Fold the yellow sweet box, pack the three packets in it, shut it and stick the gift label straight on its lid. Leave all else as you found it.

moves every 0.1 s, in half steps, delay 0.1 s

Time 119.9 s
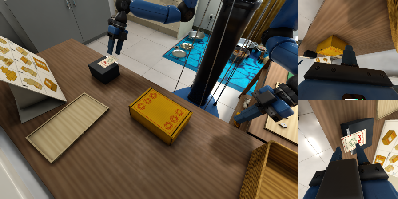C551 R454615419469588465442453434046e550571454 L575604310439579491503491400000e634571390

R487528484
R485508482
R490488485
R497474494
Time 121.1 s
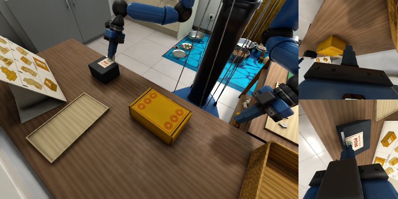C551 R451615416469589465441454433002e547571453 L575604310439579491503491400000e634571390

hold
hold
R500488498
R497466496
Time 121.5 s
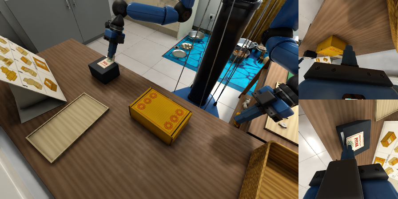C551 R451615416469589465442454433000e547571453 L575604310439579491503491400000e634571390

R500436498
R508404501
R524404486498500502500
R542432457495500505500
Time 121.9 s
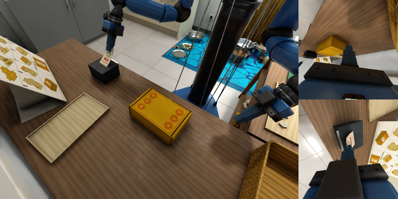C551 R452602415469588465442453434000e545571453 L575604310439579491503491400000e634571390

R560466430491500507500
R573494408489500508500
R579508395487498508500
R581512393487498510500
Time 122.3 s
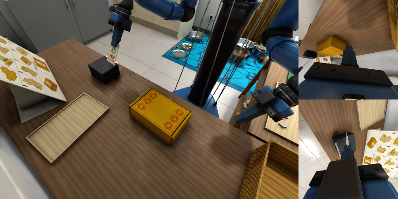C551 R464592401465585460444447436000e552571455 L575604310439579491503491400000e634571390

R579512393487500510500
R579510393487500510500
R581510395487498510500
R581512393487498510500
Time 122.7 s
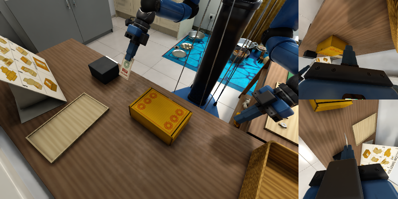C551 R481595378458578453449438441000e557570463 L575604310439579491503491400000e634571390

R581512393487498508500
R581510393487498508500
R581510393489500510500
R581512393489500510500
